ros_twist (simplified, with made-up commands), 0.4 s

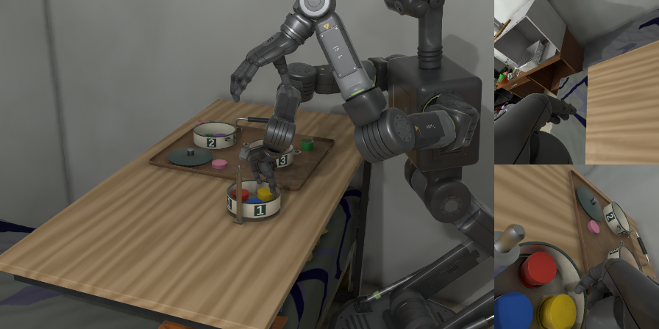R 481 33 65, -20 -8 -98, 44 -90 -1, 35, tips 15 12 124, 16 81 126, 7 43 72, -10 41 62, -21 39 56. L 525 319 424, 0 0 -100, -100 0 0, 96, tips 15 12 123, 21 -106 124, 4 -106 125, -13 -107 122, -28 -104 102. Base. Camera 672 1602 832, -8 -91 -41, -100 9 1

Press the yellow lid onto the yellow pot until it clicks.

right_twist: {linear: {x: 0.002, y: -0.001, z: -0.005}, angular: {x: 0.00, y: 0.00, z: 0.00}}
right_gripper: {position: 0.018}
right_thumb: {thumb_x: 0.000, thumb_y: 0.030, thumb_z: 0.000}
right_index: {index_x: 0.000, index_y: -0.030, index_z: 0.000}
right_middle: {middle_x: 0.000, middle_y: 0.001, middle_z: 0.006}
right_ring: {ring_x: 0.000, ring_y: -0.002, ring_z: 0.009}
right_little: {little_x: -0.001, little_y: 0.000, little_z: 0.008}
left_twist: {linear: {x: 0.000, y: 0.000, z: 0.000}, angular: {x: 0.00, y: 0.00, z: 0.00}}
left_gripper: {position: 0.096}
left_thumb: {thumb_x: 0.000, thumb_y: 0.000, thumb_z: 0.000}
left_index: {index_x: 0.000, index_y: 0.000, index_z: 0.000}
left_middle: {middle_x: 0.000, middle_y: 0.000, middle_z: 0.000}
left_ring: {ring_x: 0.000, ring_y: 0.000, ring_z: 0.000}
left_little: {little_x: 0.000, little_y: 0.000, little_z: 0.000}
cmd_vel: {linear: {x: 0.000, y: 0.000}, angular: {z: 0.000}}
